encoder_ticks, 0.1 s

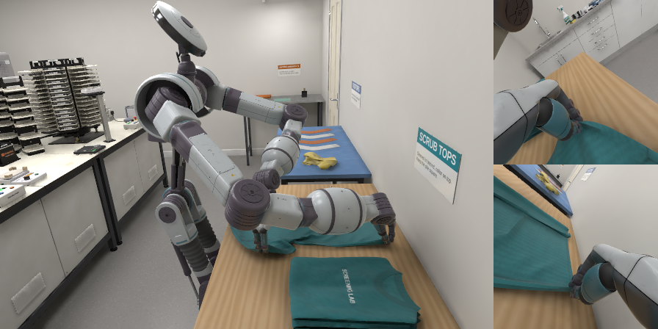R joints 59 40 -61 70 98 -42 -64, 799 -218 38, 23 9 -97, 39 91 18, 0, tips 19 48 154, 30 63 155, 5 62 154. L joints 81 6 -113 108 45 -39 31, 329 -297 50, 0 -1 -100, 0 100 -1, 0, tips 21 -49 153, 31 -64 155, 6 -63 154. Torso joints 558. Base. Camera 436 -1324 763, -13 93 -35, 99 11 -7
2714,2508,1350,2841,3162,1569,1314,0,19,48,154,30,63,155,5,62,154,2975,2113,761,3281,2562,1606,2402,0,21,-49,153,31,-64,155,6,-63,154,558,0,0,2048

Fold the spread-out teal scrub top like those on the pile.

2732,2512,1332,2856,3128,1564,1365,0,23,67,147,29,48,150,6,57,152,2979,2137,776,3309,2554,1613,2405,0,26,-84,137,28,-38,143,7,-53,148,558,0,0,2048
